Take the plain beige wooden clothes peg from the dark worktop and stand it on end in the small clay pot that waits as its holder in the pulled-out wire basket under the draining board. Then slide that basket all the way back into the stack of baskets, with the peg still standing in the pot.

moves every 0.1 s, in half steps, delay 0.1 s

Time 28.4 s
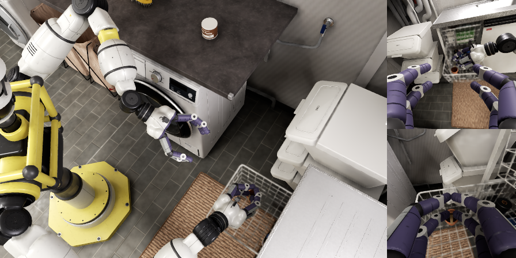C561 R542865352563548561569500428000t529488734i529511734m471515735r471484735e393848235 L478807392578550461447519417119t529573734i529428735m471428735r471573735e370722525

R530528524
R525532520
R517538514498502499500
R510540507497502501500
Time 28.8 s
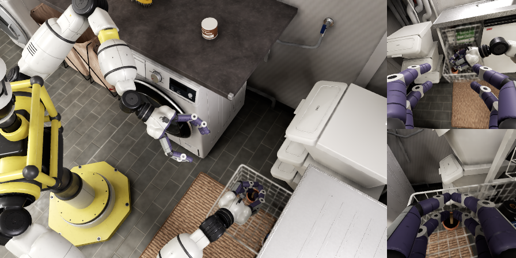C561 R547871357563549561570500428000t529488734i529511734m471515735r471484735e396849242 L478808392578550462447519417119t529573734i529428735m471428735r471573735e370722525

R503536505
R501532503
R501530503497502501500
R501526503
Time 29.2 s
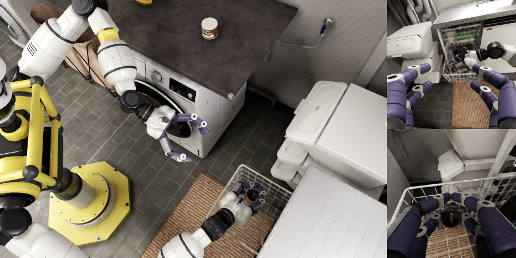C561 R548879358563550560570499428000t529488734i529511734m471515735r471484735e396852245 L478807392578550461447519417119t529573734i529428735m471428735r471573735e370722525

R501524503
R501524503497500501500
R501522503
R501510503
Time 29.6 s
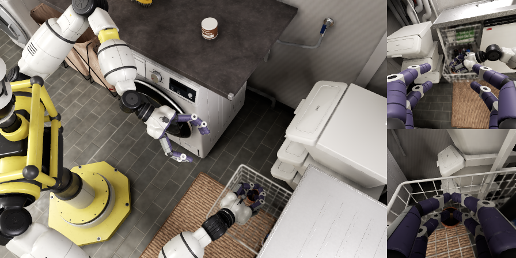C561 R549884358562551559569499428000t529488734i529511734m471515735r471484735e396854247 L478808392578550461447519417119t529573734i529428735m471428735r471573735e370722525

hold
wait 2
Rt500501500i500499499m500495498r500505498
Rt500497500i500504500m500500499r500501499
Rt500493501i500509501m500505500r500497500
